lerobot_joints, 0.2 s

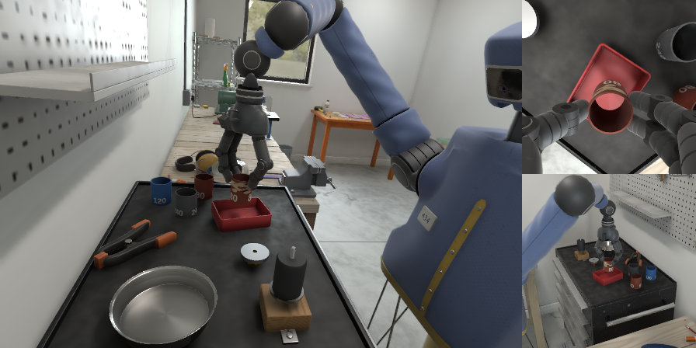R joints 147 30 -122 118 -67 42 -139, 613 -129 116, -1 0 -100, 67 -74 -1, 41, tips 0 -33 176, 15 31 177, -15 31 177. Torso joints 494. Camera 685 535 385, -16 -92 -36, -99 13 10
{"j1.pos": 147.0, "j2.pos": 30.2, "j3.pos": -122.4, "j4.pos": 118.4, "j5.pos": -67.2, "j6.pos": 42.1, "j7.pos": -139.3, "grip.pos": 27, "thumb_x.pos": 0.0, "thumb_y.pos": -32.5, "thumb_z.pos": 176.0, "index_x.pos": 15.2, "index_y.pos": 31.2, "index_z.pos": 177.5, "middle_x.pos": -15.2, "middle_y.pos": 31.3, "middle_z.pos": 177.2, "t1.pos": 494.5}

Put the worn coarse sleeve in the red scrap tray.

{"j1.pos": 146.1, "j2.pos": 30.3, "j3.pos": -122.3, "j4.pos": 118.9, "j5.pos": -66.8, "j6.pos": 41.0, "j7.pos": -138.7, "grip.pos": 17, "thumb_x.pos": 0.0, "thumb_y.pos": -16.0, "thumb_z.pos": 171.5, "index_x.pos": 15.2, "index_y.pos": 18.2, "index_z.pos": 175.0, "middle_x.pos": -15.2, "middle_y.pos": 18.8, "middle_z.pos": 174.7, "t1.pos": 494.4}
